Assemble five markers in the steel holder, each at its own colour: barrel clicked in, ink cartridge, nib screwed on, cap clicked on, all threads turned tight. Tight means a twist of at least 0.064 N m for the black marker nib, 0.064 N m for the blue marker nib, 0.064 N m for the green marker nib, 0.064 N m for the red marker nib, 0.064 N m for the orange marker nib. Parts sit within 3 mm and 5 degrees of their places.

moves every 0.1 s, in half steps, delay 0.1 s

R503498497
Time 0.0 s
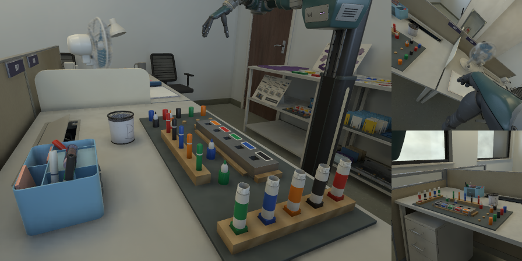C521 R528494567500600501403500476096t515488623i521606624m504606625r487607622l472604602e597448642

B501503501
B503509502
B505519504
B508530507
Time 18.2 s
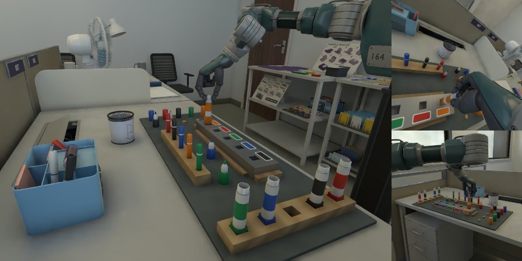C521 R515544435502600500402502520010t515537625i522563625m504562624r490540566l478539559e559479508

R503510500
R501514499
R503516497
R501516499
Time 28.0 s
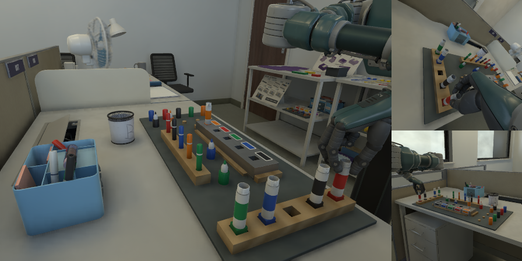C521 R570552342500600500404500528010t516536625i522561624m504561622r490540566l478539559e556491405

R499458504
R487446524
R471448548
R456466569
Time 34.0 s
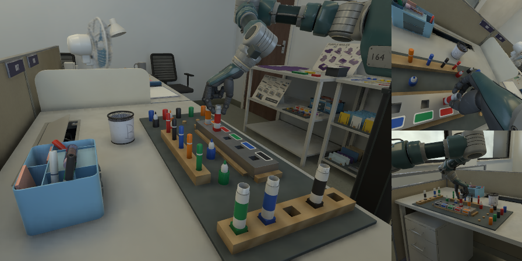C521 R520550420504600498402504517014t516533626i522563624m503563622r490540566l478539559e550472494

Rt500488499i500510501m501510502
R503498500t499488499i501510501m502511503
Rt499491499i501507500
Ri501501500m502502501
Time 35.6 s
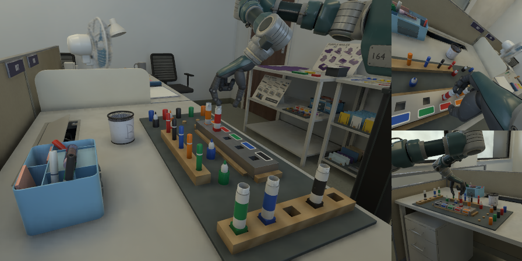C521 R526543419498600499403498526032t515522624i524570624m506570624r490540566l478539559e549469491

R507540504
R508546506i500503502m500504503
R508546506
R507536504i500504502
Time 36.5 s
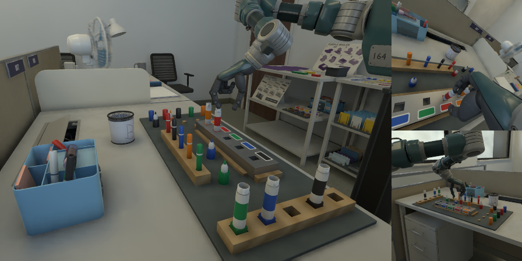C521 R526546419495600498403496526032t515523624i523570625m506570624r490540566l478539559e548471491

R503494486
R500482466501498493500m500506503
R498478438500494497500i500500499
R498484415501490499500i500497498m500498498e476482428
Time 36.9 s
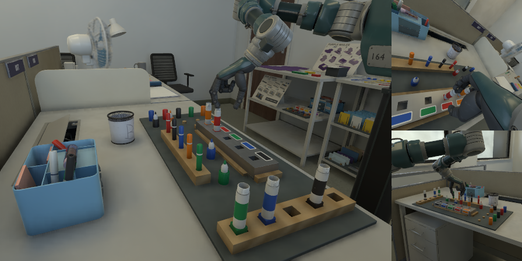C521 R526544416499600500403500525040t515522624i523576627m506577628r490540566l478539559e548469488

R499492402500488500500i500496499m500495497e476486414
R498496398500488500500
R496498400499490499500
R498498401499490499500
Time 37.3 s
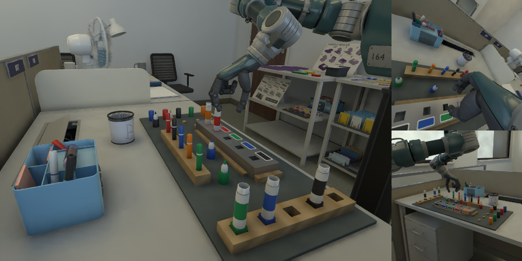C521 R525542397500600500402500518036t515522624i523573626m506573626r490540566l478539559e543466470

R498498401499490501500
R498498398499488501500
R496498400499488501500
R496498400499490501500
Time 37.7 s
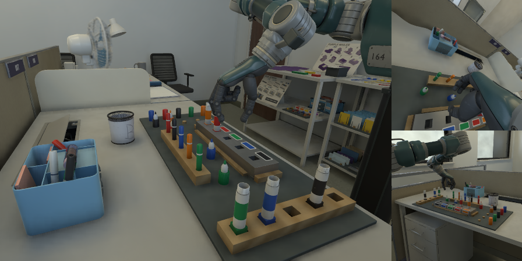C521 R523542377500600500401500510036t515522624i523572626m506573625r490540566l478539559e541467452

R498498401499490501500
R498498401500488500500
R498500401500488500500
R496498400499490501500
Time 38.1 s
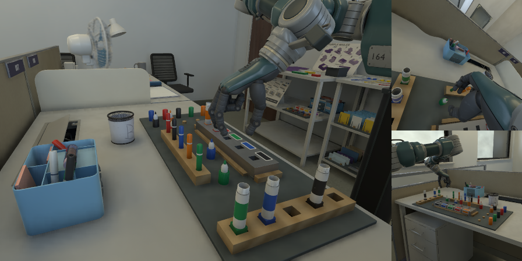C521 R522542356501600500400501502036t515522624i523572626m506573625r490540566l478539559e543470435

R496498400499490501500
R498498401499490501500
R498498407499490501500e534538427
R499498419499492501500e533550434
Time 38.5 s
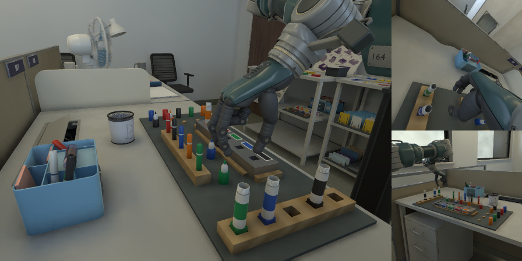C521 R520541335501600500400501495036t515522624i523572626m506573625r490540566l478539559e549473417

R499504445499494501500e524552453
R499510470499496501500e514540475
R500514489e509526489
R501510496
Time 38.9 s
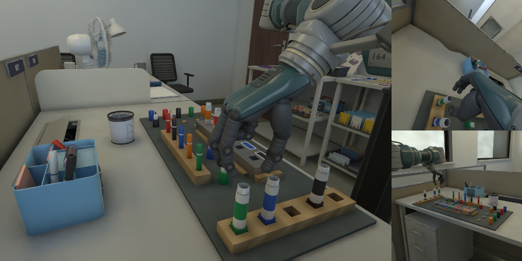C521 R520542322500600500400500490036t515522624i523572626m506573625r490540566l478539559e554483407

hold
R501502501
hold
hold
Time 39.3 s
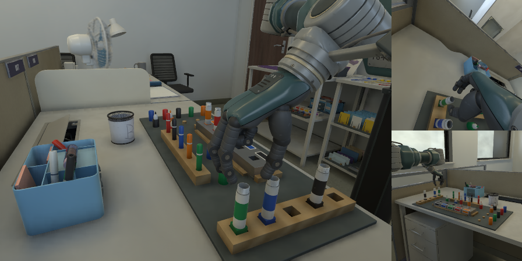C521 R520544321500600500401500490036t515522624i523572626m506573625r490540566l478539559e555484406

hold
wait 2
R500498503e500512500
hold
hold
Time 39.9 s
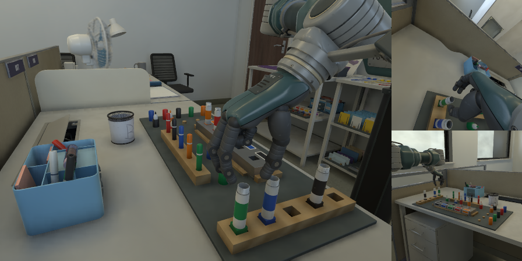C521 R519544322500600500401500490036t515522624i523572626m506573625r490540566l478539559e555485407

hold
R504504501
R503512503e500520500
R501520501e503530497
R501524501e503528500
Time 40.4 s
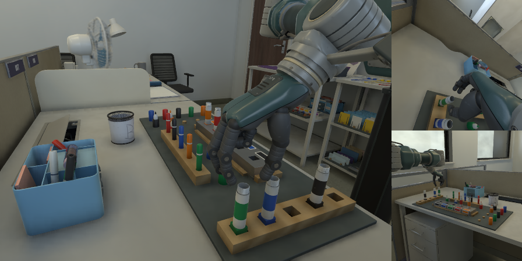C521 R519545322500600500401500490036t515522624i523572626m506573625r490540566l478539559e555487407

R503526500500498500500
R503528500
R500520500
R501516501
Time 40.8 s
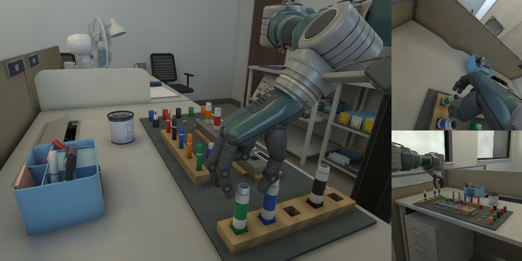C521 R519550322500600500401500489036t515522624i523572626m506573625r490540566l478539559e555491407

hold
hold
hold
Rt501506500i498494500m498494500
Rt500511500i499495500
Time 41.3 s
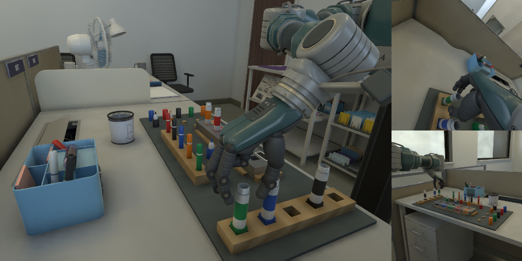C521 R519553322500600500401500489036t515522624i523572626m506573625r490540566l478539559e555492407

Rt500511500i499491498m498491497
Rt501511500i500490498m500491497
Rt502511499i499491497m500491496
Rt502513498i499491497m500492497
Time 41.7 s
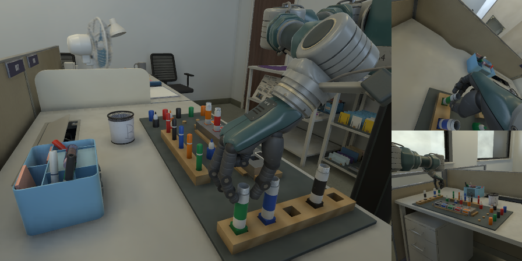C521 R519553322500600500401500489015t516533624i522563624m504563623r490540566l478539559e555492407

Rt501516496i499491497m500492496
Rt501518495i499491497m501492496
Rt500518495m501492496
Rt499519494
